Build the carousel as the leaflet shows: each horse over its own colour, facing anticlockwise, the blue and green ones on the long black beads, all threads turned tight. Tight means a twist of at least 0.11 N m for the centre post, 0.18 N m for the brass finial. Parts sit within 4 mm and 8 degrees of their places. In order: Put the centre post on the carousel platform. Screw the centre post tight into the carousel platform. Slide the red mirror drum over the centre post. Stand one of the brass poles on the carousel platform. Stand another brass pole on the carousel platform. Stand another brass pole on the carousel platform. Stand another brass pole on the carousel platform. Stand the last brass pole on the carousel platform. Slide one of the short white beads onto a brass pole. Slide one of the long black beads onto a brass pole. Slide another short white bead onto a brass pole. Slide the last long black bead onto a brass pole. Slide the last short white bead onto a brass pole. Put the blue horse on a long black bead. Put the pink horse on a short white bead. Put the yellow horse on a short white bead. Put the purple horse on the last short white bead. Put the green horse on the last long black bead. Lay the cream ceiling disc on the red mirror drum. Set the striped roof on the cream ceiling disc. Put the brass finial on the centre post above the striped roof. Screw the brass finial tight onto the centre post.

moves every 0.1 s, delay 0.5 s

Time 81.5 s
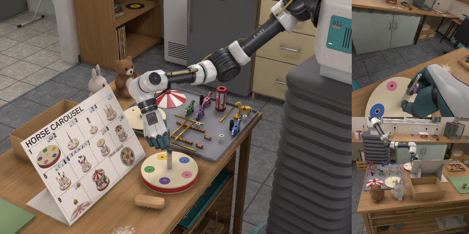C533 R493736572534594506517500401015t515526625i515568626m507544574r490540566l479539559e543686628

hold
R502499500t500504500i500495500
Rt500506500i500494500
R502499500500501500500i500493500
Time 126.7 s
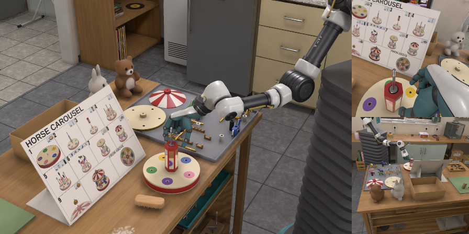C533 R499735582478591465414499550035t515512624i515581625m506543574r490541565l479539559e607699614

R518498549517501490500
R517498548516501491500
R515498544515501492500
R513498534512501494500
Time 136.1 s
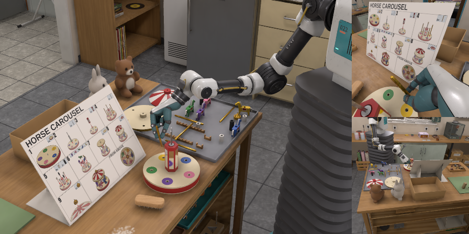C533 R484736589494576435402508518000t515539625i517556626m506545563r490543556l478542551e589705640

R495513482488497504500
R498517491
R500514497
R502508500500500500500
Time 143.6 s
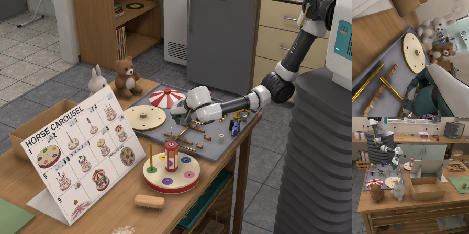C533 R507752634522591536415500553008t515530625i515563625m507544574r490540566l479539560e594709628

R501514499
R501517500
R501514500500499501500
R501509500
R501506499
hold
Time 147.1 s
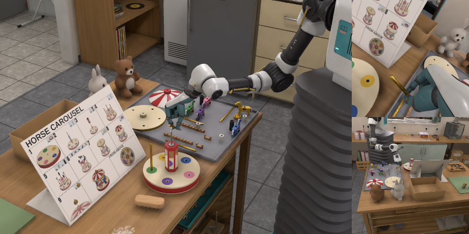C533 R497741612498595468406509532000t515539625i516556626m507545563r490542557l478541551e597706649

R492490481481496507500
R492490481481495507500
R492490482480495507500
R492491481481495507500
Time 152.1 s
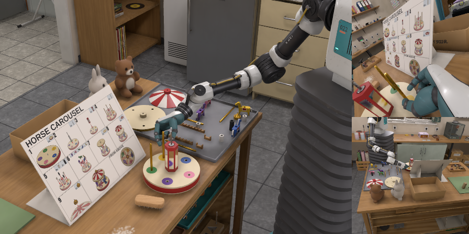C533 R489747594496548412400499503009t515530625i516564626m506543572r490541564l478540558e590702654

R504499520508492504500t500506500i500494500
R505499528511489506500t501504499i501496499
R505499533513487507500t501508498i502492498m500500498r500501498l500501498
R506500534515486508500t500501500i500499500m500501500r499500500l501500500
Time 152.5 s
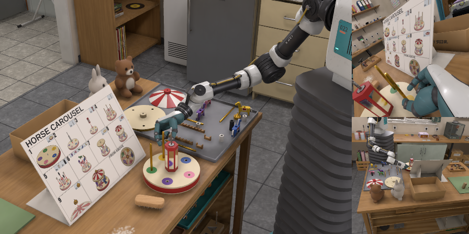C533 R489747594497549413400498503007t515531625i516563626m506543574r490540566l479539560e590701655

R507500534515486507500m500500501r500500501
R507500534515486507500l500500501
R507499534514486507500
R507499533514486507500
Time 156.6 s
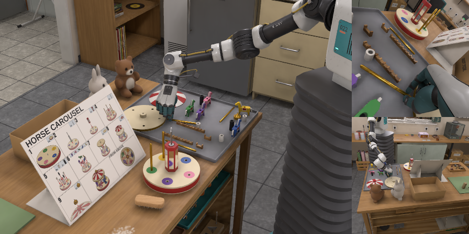C533 R493762659501600500472500404000t515537624i516556625m506543575r490540566l478539560e567681663

hold
R501498499l500500501
hold
Rt500498501i500503501
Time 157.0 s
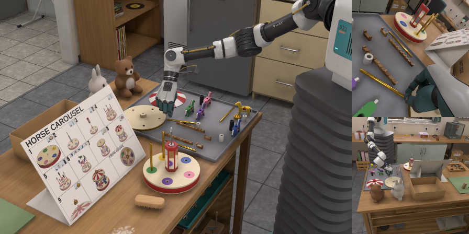C533 R493757659501600500473500404000t515541623i517553624m506543572r491540564l479539557e570681667

Rt499488503i498515503
Rt500473502i498531502
Rt501466500i499533500
Rt501466497i500532496
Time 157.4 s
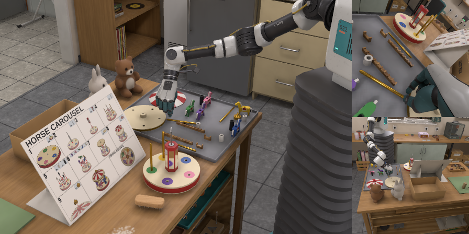C533 R493756659501600500472500404000t515538624i516556625m506543574r490540566l479539560e570680668

Rt500477497i501522496
Rt500487498
Rt500493498
Rt500496499
hold
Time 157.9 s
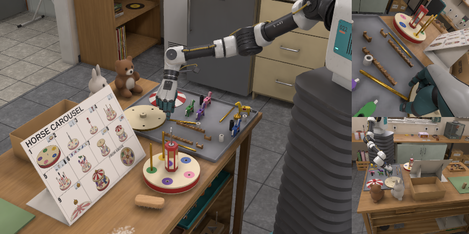C533 R493756659501600500472500404035t515514627i514584628m506543574r490540566l479539560e570680668

hold
hold
R507499498500499501500t500510501i500495501
R512501496t500512501i500488501
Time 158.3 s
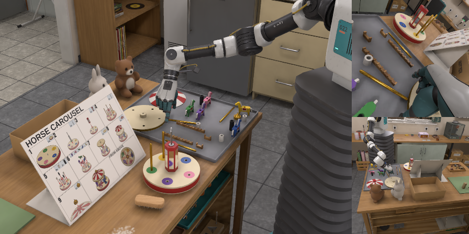C533 R493756659501600500472500404068t515490624i515604624m506543574r490540566l479539560e570680668

R513504496500499500500t500513500i500488500
R509506497500499500500t500511496
R505504498t500512489i500491488
Rt500512484i500488482
Rt501510486i501490484
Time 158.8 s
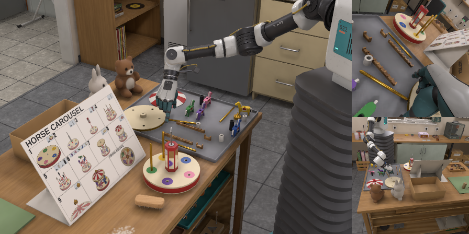C533 R494756659500600500473500404068t515490624i515602625m506543574r490540566l479539560e571680669

R501498499t501512492i501491492
Rt501510497i502490498
Rt501512499i501488500
Ri501495500
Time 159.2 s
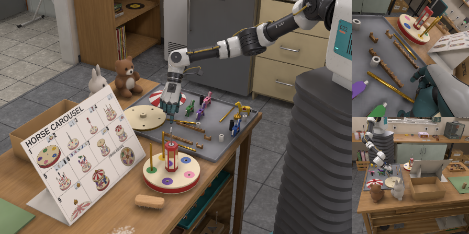C533 R497759658500600500474500403043t516508620i515587623m506543574r490540566l479539560e574682671

Ri500495500
Rt500497501i500499500
Rt499494500i500495499m500500499r500500499l500500499
Rt500501500i500499500m500500501r499500500l500499500
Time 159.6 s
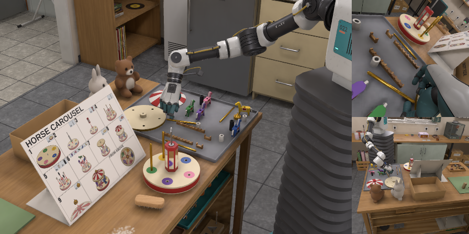C533 R497759658500600500474500403021t517522606i517572607m506543574r490540566l479539560e574682671

Rt500500499m500500501l501500500
Rt500504499i500498499m500500499r500500499l500500499
R501503499t500499500i500499500m500501500r501500500l500501500
R501510499t500502499i500497499m500500499r500500499l500500499
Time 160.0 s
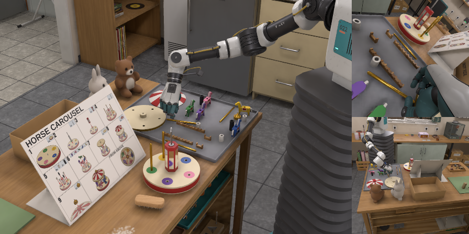C533 R497759658500600500474500403010t517529606i517565608m506543574r490540566l479539560e574682671

R502515498t500501501i500501501m500500501r500500501l500500501
R502515498t500502500i500499500r499500500
R502511498i500501501r500500501
R502506498i500501500
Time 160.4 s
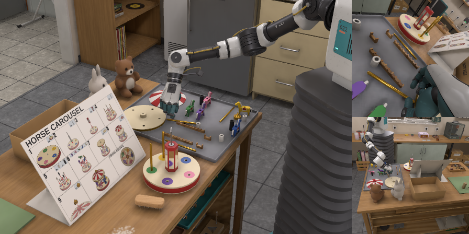C533 R497759658500600500474500403011t517528606i518564607m506543574r490540566l479539559e574682671

R502502499
hold
hold
hold
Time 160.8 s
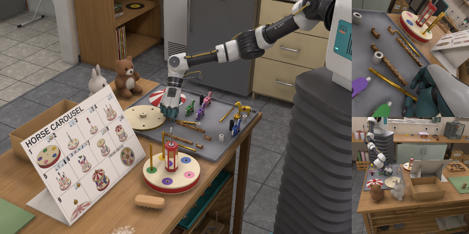C533 R497764658500600500474500403008t517530606i518563607m506543574r490540566l478539559e572683666

hold
Ri499500501
R502498499
Ri499501501
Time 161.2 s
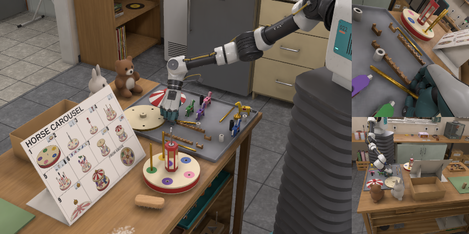C533 R497767658500600500474500403008t517530606i518563608m506543574r490540566l478539560e570684664

hold
R502499499
hold
Ri500500501
Rt500504501i500496501
Ri500495500
Ri501495500
Rt501503500i501495500
Ri500495500
Rt500497500
Ri501495500
Rt500500499i500499499r500500499
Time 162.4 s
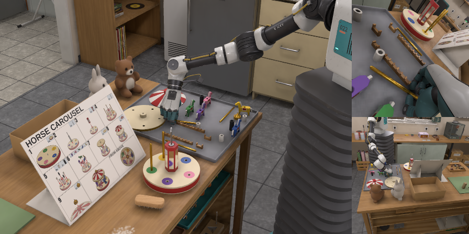C533 R497767657500600500474500403003t517534607i518560608m506543574r490540566l478539560e570684664

Rt500504498i500498498m500500497r500500497l501500497
Ri500499499
R502492500m500500497r500500497
R501482500i500498500m500500497r500500497l500500498
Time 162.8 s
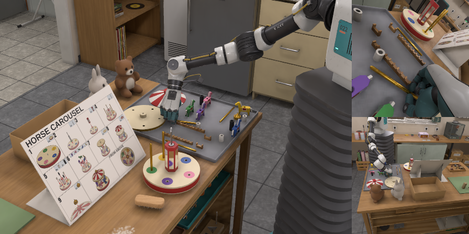C533 R497767657500600500474500403000t518534607i519555608m506543574r490540566l478539560e570684664

R501472502504500499500t500503500i500497499m500500497r500500497l500500498
R501468504511500497500m500500497r500500497l500500498
R501468505517501496500m500500497r500501498l500501498
R500469505520502497500i501496498
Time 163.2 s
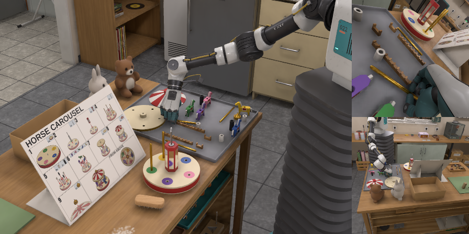C533 R497767658500600500474500403000t517535605i519554607m506543571r490540564l479539557e570684664

R499469506521502497500m500501498r500501499l500501499
R499469506521502498500t500503499r500501499l500501499
R500471506520503499500
R501473507519503500500
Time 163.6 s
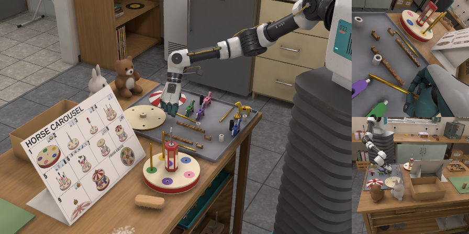C533 R497757659502600509474510404000t517536606i519554608m507543568r490540560l479539555e575682671

R501474507518504502500
R500474506518504504500
R501475506517504505500
R501475506517504506500
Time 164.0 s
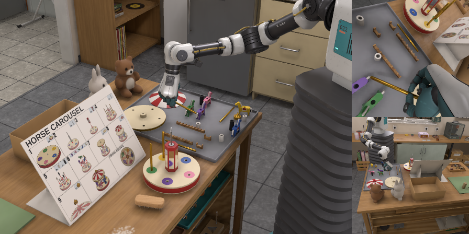C533 R497745663506593537472537411000t517536607i519553608m507544566r490541559l478541553e577681674

R501474506516504507500
R500475506516504508500
R500475507515504509500
R501476507514504510500
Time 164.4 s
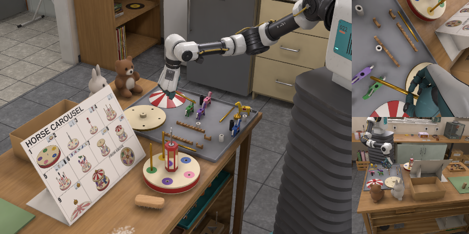C533 R497735667506581558466556425000t517536607i519553608m507544566r490541559l478541553e577682673

R501475507514504511500
R501476507513504512500
R501476507512504514500
R501476507511503514500
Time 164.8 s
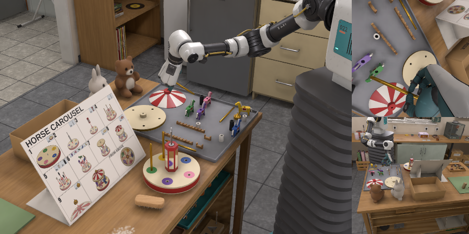C533 R497725670502567574456567440000t517536607i519553608m507544566r490541559l478541553e579684673

R501476507510503515500
R501477507509502515500
R501478507508502515500
R501477507507501516500
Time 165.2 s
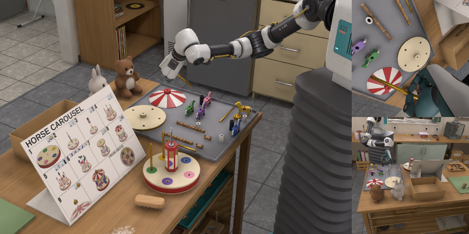C533 R496715674497553585442568455000t517536607i519553608m507544566r490541559l478541553e581685673

R501477507506501517500
R501477507506501517500
R500481506505501514500
R500486503504500510500
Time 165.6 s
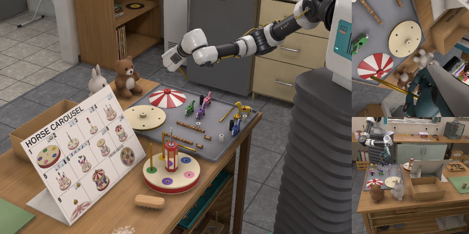C533 R496706677490540591427559466000t517536607i519553608m507544566r490541559l478541553e585684677

R500491501502500506500
hold
hold
hold
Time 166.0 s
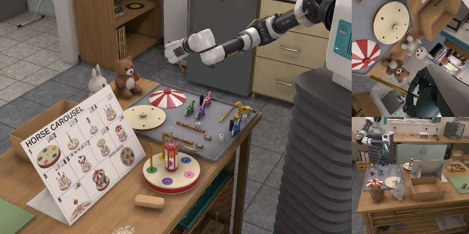C533 R496697681484530594415544471000t517536607i519553608m507544566r490541559l478541553e588677685

hold
hold
R499499498
hold
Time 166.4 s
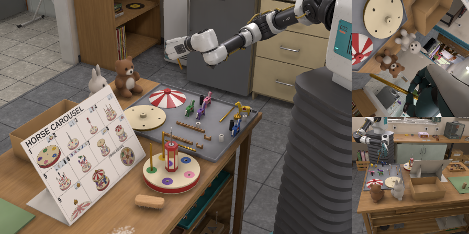C533 R496694682482526595412538472000t517535607i519553608m507544566r490541559l478541553e589673689

hold
hold
B500500501
B501502509
B502505522
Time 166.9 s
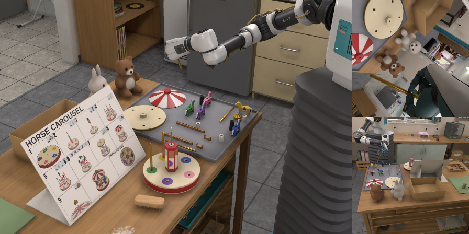C533 R496695682482527595412538473000t517535607i519553608m507544566r490541559l478541553e589673688

B503509536
R499498496501500500500 B505512549
B506515559
B506516568
B506517572
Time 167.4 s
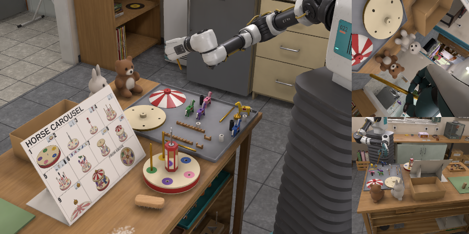C533 R494695679480527594412538471000t517535607i519553608m507544566r490541559l478541553e586674685

B506518574
B506518572
B505516567
B505514560
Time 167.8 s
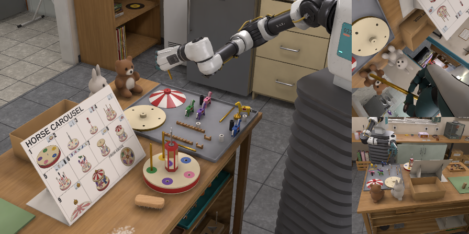C533 R484694653468526591417538460000t517535607i519553608m507544566r490541559l478541553e576675673

B505512550
B504509537
R501499500 B502506523
hold
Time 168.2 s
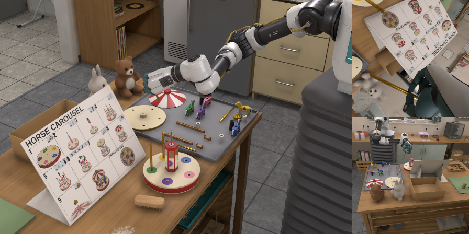C533 R475695609449526582427538443000t517535607i519553608m507544566r490541559l478541553e560675648

hold
hold
hold
hold
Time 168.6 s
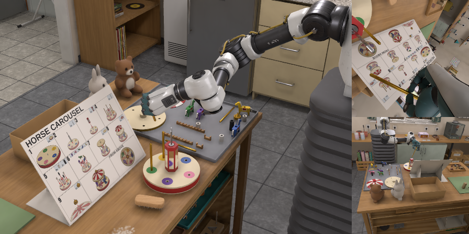C533 R475695577437526573437538432000t517535607i519553608m507544566r490541559l478541553e553675629

hold
hold
hold
hold
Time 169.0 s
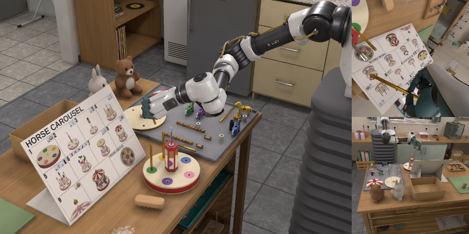C533 R475695574436526572438538431000t517535607i519553608m507544566r490541559l478541553e552675627

R504504496498501503500
R508510492496501507500
R513518487494502512500
R516522484494502515500
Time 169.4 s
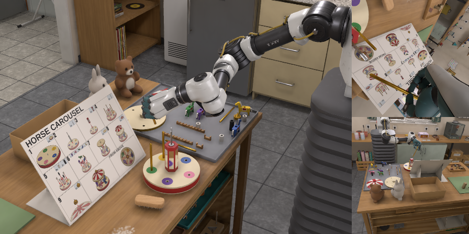C533 R475695574436526572438538431000t517535607i519553608m507544566r490541559l478541553e552675627

R519526481494501516500
R519528480495500516500
R521531479496498516500
R522533479498495515500
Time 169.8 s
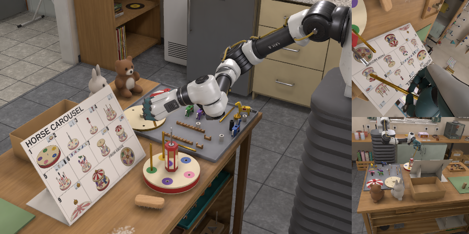C533 R476697573436526572436534431000t517535607i519553608m507544566r490541559l478541553e556681625

R524534478500491513500
R524535478501489511500
R523533480502487508500
R520529482503487506500
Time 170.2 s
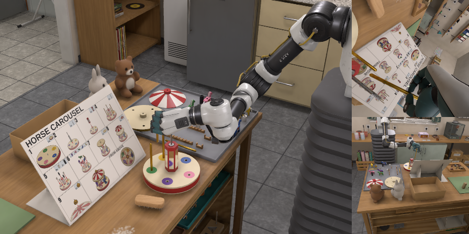C533 R484708565432517571429511430000t517535607i519553608m507544566r490541559l478541553e577702613

R515525487503489503500
R509520492502493501500
R504511496
hold
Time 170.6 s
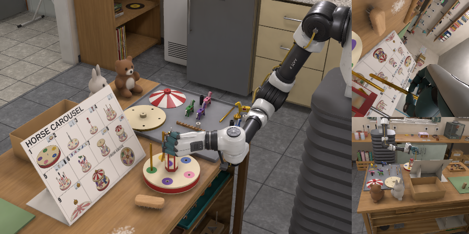C533 R491720557424506564436501424000t517535607i519553608m507544566r490541559l478541553e587707610

hold
hold
hold
hold
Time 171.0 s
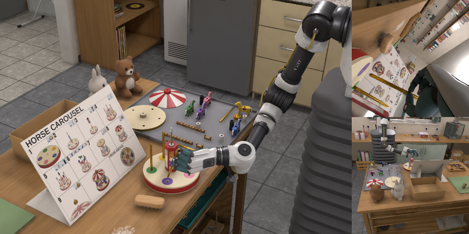C533 R497731551415500553447500415000t517535607i519553608m507544566r490541559l478541553e592708610

R500497500
hold
R500498500
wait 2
R499497500499501499500
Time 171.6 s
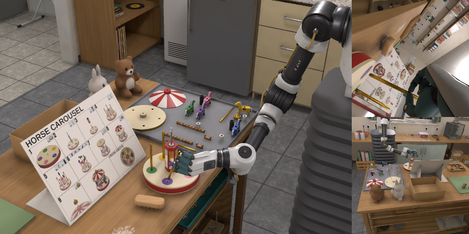C533 R498732551415500552448500415000t517535607i519553608m507544566r490541559l478541553e593708610

R496496501497503496500
R493493502495505493500
R491492503494506491500
R489492504494507490500
R489493504494507489500
R490493503494507489500
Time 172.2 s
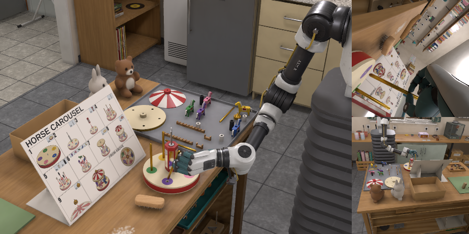C533 R497732551415501553447500415000t517535607i519553608m507544566r490541559l478541553e592708610

R491494503494506491500
R494498502496504494500
R497503501497503496500
hold
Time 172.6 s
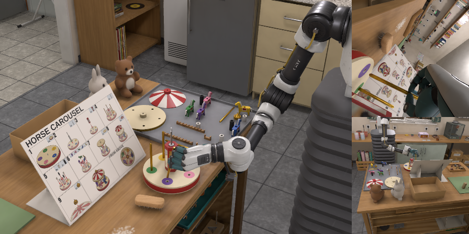C533 R494730553420514558441500419000t517535607i519553608m507544566r490541559l478541553e590708608

hold
hold
hold
hold
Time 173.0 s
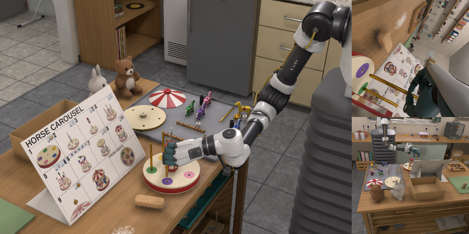C533 R490729555428529563435502424000t517535607i519553608m507544566r490541559l478541553e586707606

hold
R501500499
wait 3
R501502499
R502505499500499499500
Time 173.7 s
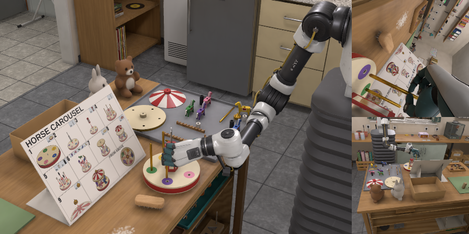C533 R490730555429531563434502425000t517535607i519553608m507544566r490541559l478541553e586707606

R502507499
R502506499
R501505499
R501504499
hold
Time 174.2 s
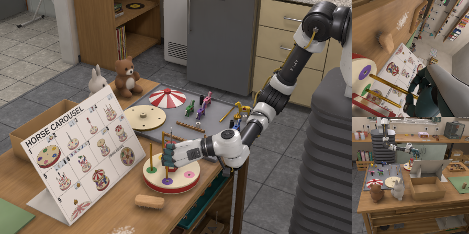C533 R490731555429531563434502425000t517535607i519553608m507544566r490541559l478541553e586708606

hold
hold
R500503500
R499508500501500501500
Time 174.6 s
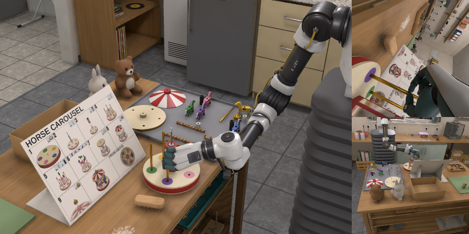C533 R490734555429531563435503424000t517535607i519553608m507544566r490541559l478541553e587708605

R499510500
R500508499
R501504499500501500500
hold
